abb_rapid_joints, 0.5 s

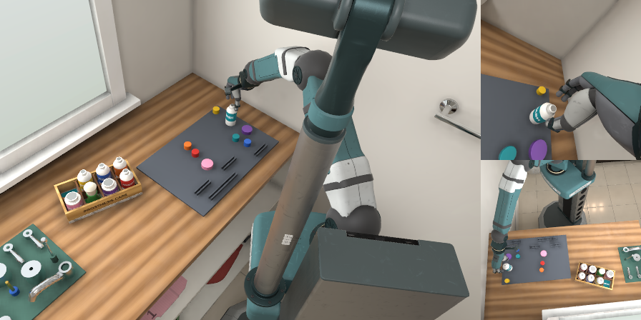R joints -24 50 82 12 0, 679 297 116, 0 0 -100, 91 41 0, 51, tips 15 14 125, 24 80 126, 6 80 126. Torso joints 656. Base. Camera -402 282 1013, 67 -3 -75, 8 -99 11
MoveAbsJ [-24.4,49.6,81.8,11.8,-0.1], vmax, fine, tool0;
g_MoveTo 51.1;
Set_thumb [15.3,13.7,124.6];
Set_index [24.3,80.0,125.8];
Set_middle [6.0,79.6,125.6];
Set_torso [656.0];
Set_base [0.0,0.0,0.0];

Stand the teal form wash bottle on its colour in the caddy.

MoveAbsJ [-24.5,52.6,81.1,9.5,0.0], vmax, fine, tool0;
g_MoveTo 41.7;
Set_thumb [15.3,18.7,124.6];
Set_index [23.3,74.0,125.8];
Set_middle [6.0,74.6,125.6];
Set_base [0.1,0.0,0.0];
